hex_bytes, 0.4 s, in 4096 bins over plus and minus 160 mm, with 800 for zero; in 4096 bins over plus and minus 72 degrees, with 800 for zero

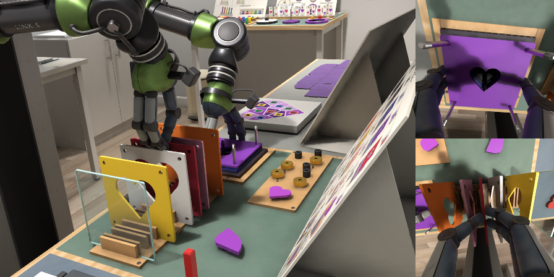R -102 276 725, -3 100 -6, -49 -7 -87, 0, tips 0 -9 144, 12 8 146, -12 8 146. L 1 386 928, 0 100 1, -50 1 -87, 125, tips 0 72 145, 12 -70 146, -12 -70 146. Base. Camera 414, -3 36 93, 100 8 0

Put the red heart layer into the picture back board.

800800800800800800FFF80089B7948007797BC8007847BA7FF7F6802800800800207800800800800800800800800800800800800
